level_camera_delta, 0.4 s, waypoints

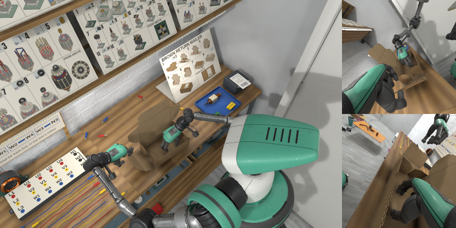R 20 1393 858, -2 100 1, -86 -1 -52, 46, tips 15 16 124, 23 77 125, 7 78 125, -10 40 67, -21 39 59. L -195 1270 710, 21 95 23, -66 31 -69, 16, tips 18 -25 106, 17 -69 108, 6 -43 74, -10 -40 66, -21 -39 59. Base. Camera 1410, 1 79 61, 100 -1 0

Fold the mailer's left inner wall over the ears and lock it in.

R500508499500500500496t502505500i500502500m500500500r500500500l500500500 L499501501500500500568t498536517i504463516m500448551r500500500l500500500 B500500500
